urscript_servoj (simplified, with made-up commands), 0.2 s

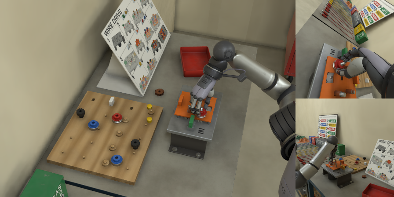R joints 136 133 78 125 -77 -97 -34, 259 -375 129, 0 3 -100, 81 59 2, 28, tips 13 19 104, 20 59 105, 6 59 105, -8 34 55. Torso joints 694. Base. Camera 553 514 1075, -9 -71 -70, -99 12 1
servoj([2.3725, 2.3281, 1.3574, 2.1902, -1.3428, -1.6886, -0.6001])
rq_move(168)
set_thumb([0.013, 0.019, 0.104])
set_index([0.020, 0.059, 0.105])
set_middle([0.006, 0.059, 0.105])
set_ring([-0.008, 0.034, 0.055])
set_torso([0.694])
set_base([0.000, 0.000, 0.0000])

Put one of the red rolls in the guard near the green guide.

servoj([2.3747, 2.3148, 1.3715, 2.1884, -1.3310, -1.6981, -0.5862])
rq_move(167)
set_middle([0.006, 0.060, 0.106])
set_base([0.000, 0.000, -0.0003])
